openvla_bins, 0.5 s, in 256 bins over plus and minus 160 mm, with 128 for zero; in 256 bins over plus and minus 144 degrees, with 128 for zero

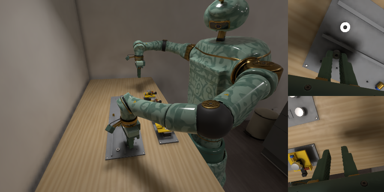R -39 -160 1049, -1 88 47, -18 -46 87, 22. L -63 216 609, -1 88 47, -42 -43 80, 15. Base. Camera 495, 1 -88 -47

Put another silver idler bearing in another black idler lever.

128 128 128 128 128 128 52 144 69 120 128 125 126 16 128 128 128
